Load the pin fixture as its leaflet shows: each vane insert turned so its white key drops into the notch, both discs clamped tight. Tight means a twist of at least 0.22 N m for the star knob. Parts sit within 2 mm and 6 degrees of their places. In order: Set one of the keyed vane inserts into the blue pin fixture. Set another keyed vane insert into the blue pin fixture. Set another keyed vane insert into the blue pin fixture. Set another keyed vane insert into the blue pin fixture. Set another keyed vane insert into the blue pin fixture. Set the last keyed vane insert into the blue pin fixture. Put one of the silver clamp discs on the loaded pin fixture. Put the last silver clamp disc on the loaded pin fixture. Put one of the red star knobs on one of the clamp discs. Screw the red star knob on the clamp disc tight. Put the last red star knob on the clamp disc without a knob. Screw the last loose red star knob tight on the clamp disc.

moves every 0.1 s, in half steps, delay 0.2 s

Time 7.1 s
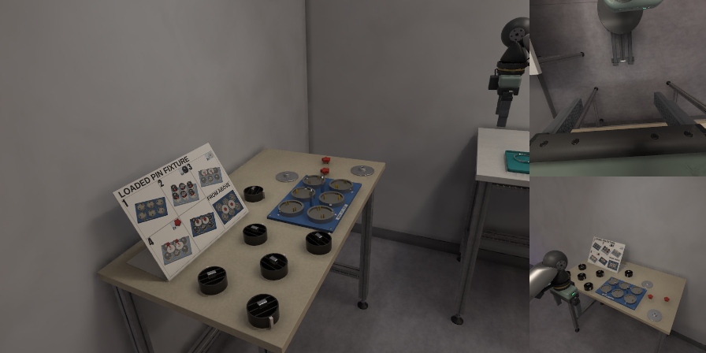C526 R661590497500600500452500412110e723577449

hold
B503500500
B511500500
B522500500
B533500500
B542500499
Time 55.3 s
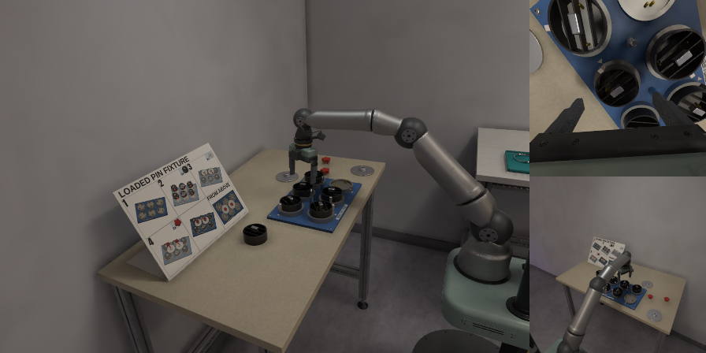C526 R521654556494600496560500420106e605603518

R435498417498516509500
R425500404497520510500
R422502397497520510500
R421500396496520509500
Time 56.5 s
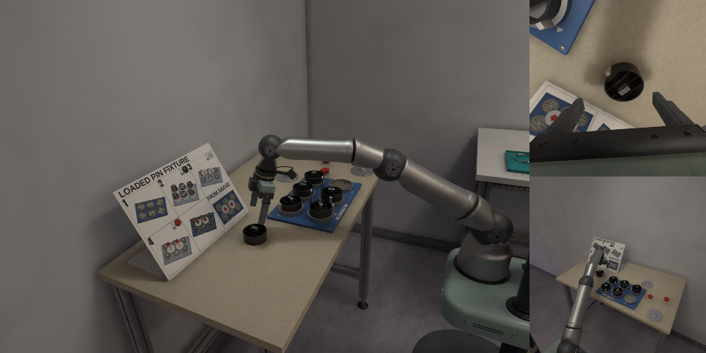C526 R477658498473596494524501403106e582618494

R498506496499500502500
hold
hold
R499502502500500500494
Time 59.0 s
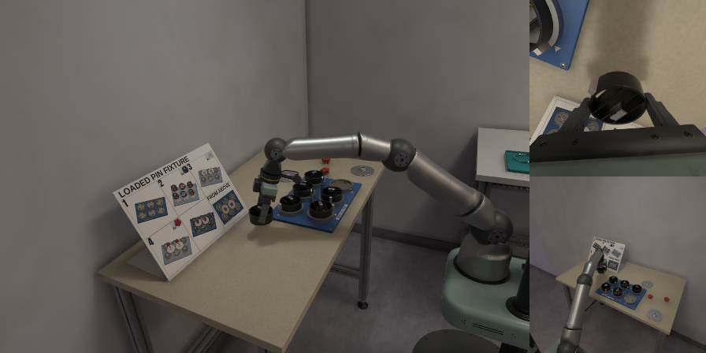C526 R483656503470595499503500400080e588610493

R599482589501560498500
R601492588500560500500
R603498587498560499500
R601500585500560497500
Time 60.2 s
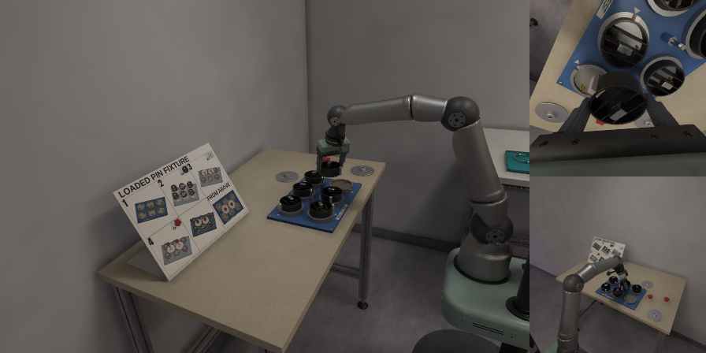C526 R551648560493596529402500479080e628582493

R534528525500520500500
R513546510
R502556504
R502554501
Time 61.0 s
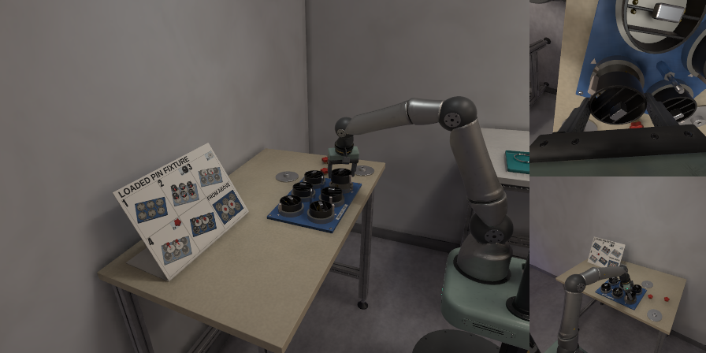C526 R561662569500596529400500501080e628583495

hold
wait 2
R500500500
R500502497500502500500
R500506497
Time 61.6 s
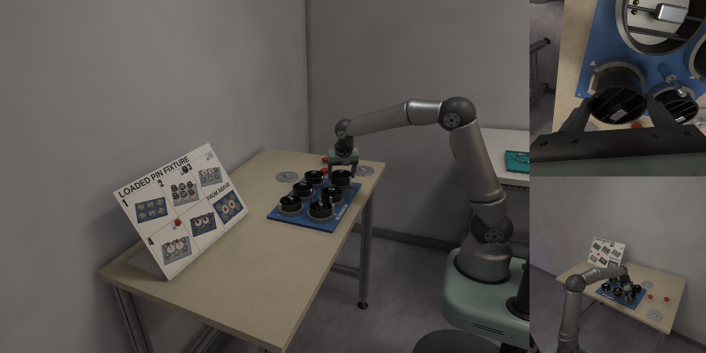C526 R561664569500596529400500501080e627583496

R500510500
R500512500
R500510500
R500510500
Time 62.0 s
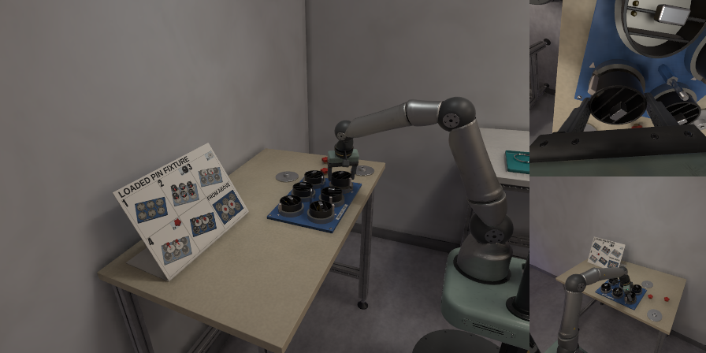C526 R561665569501596529400500502080e627583496

R500512500
R500512500
R500510500
R500506500
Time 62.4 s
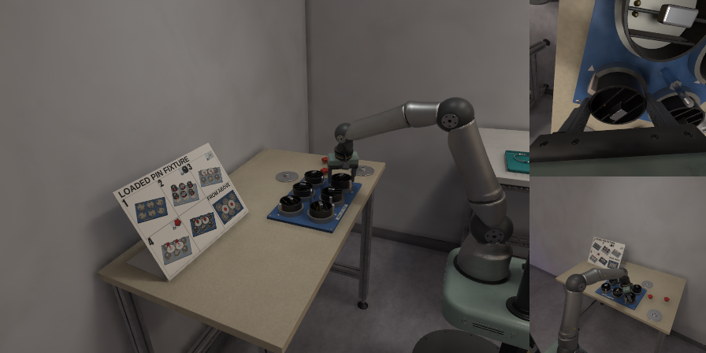C526 R561668569501596529400500502080e626584496

hold
hold
R500502500500500500515
hold
hold
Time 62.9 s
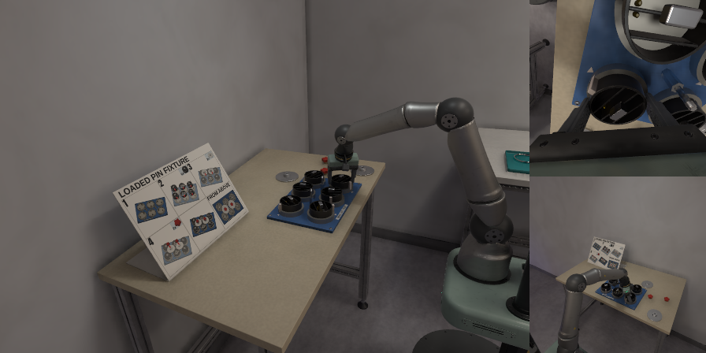C526 R561669569500596530400500502080e626584496

hold
R500496500
R500486500
R500472500
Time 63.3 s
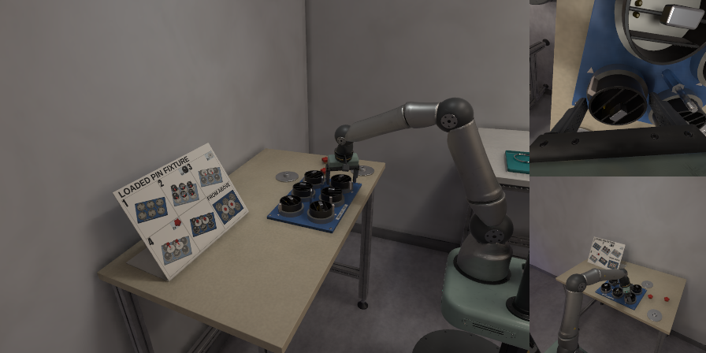C526 R561669569501596529400500502095e626584496

R500452500
R502446501
R504460505498498499500
R512480517497496498467
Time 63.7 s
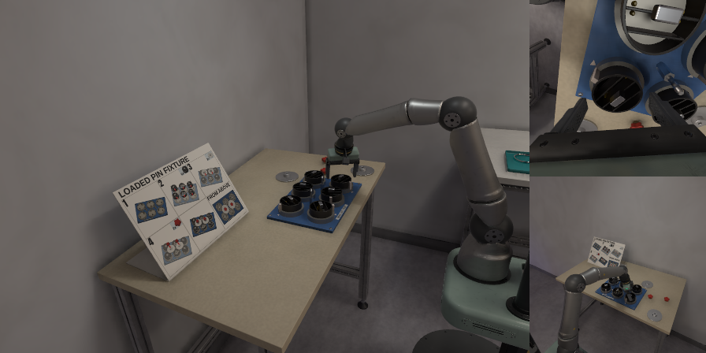C526 R561661569500596530400500502095e628583495

R530494537492492497500
R546498559487486498500
R560502580482482497500
R571502593481480496500
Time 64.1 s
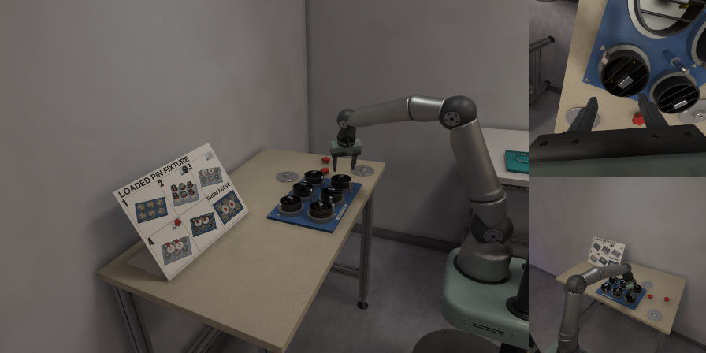C526 R566657575501597525400502497062e629583497

R575502596480478497500
R575504593481478498500
R569510589483478500500
R555520573486482499500
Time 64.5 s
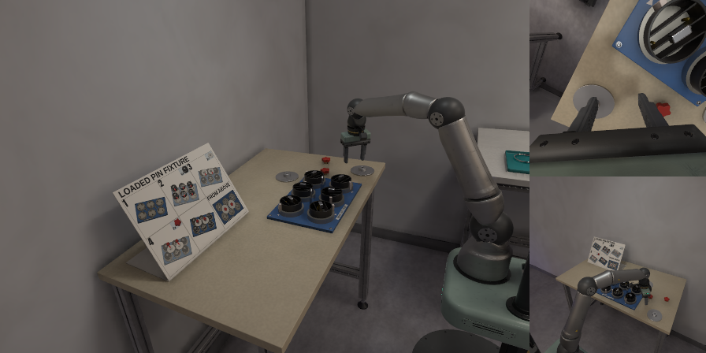C526 R582657595500599510402502481062e628587510

R539536549490488500500
R522540527496494499500
R510530513498498499500
R503516502
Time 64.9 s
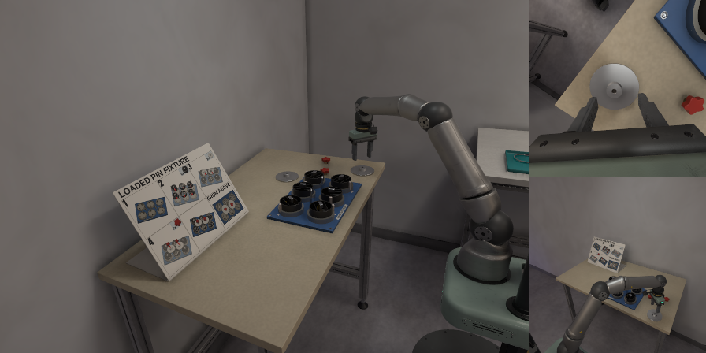C526 R593663609500600500405500469062e627594525

R500506500
hold
hold
hold
R500502500500500500488
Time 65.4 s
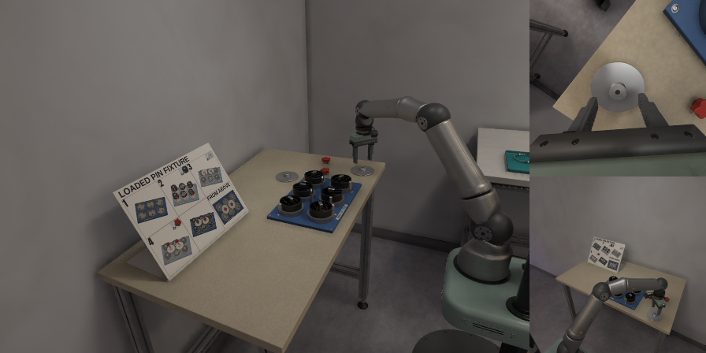C526 R593666610500600500405500469062e627595527

R500506500
R501516498
R500526497
R498532499
R500532500
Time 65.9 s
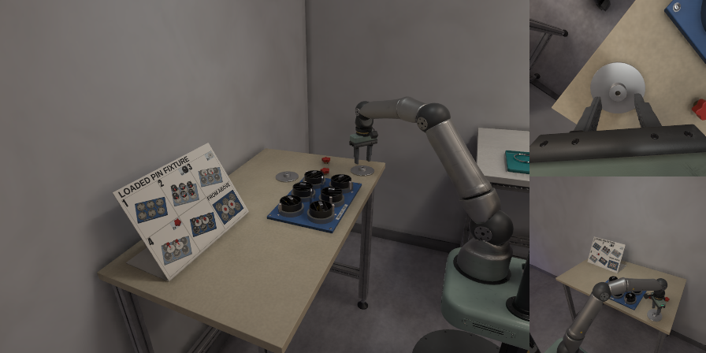C526 R593668610500600500405500469050e627595527

R500526500
R500518500
R500512500
R500506500500500500460
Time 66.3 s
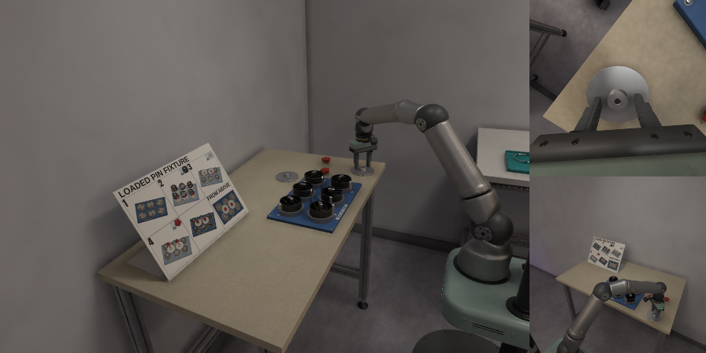C526 R593674610500600500405500469050e626596528

R500502500500500500460
R500500500500500500462
hold
hold
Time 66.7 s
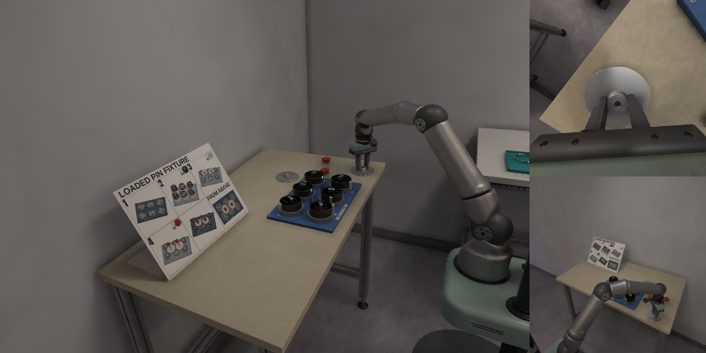C526 R593676610500600500405500469029e626597528

R500492500
R497480498
R487450488
R474422475500498500500
R449406455
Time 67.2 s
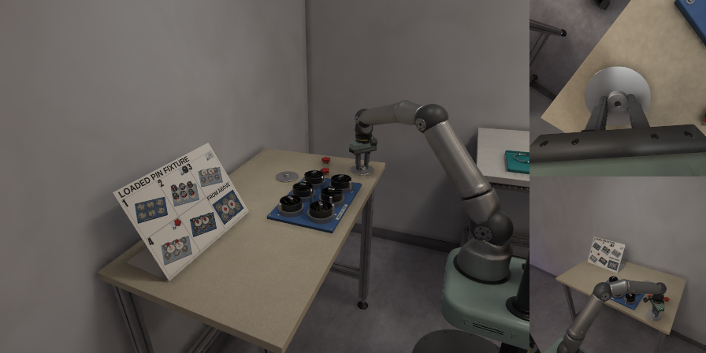C526 R593674610500600500405500469029e626596528

R426408435500498500500
R411432419500496500500
R407460413500496500500
R405482414
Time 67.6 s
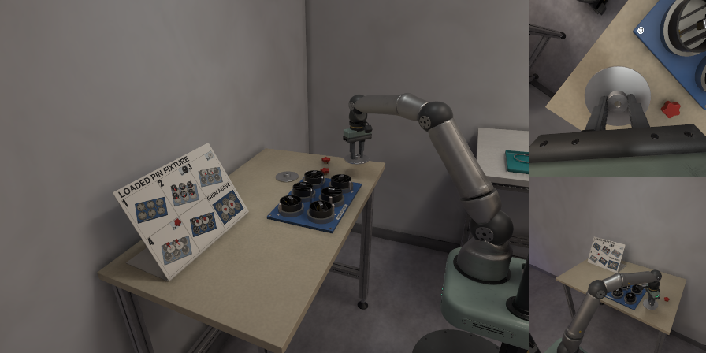C526 R582655600500600500406500467029e625592521

R403494413499496502500
R405500414
R409500417500498500500
R423504430500496500500
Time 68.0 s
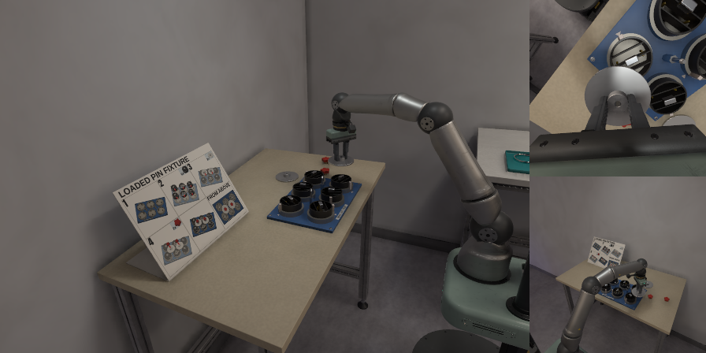C526 R561650581500600500407500465029e620591512

R439510445
R464514468
R484512485
R495508496
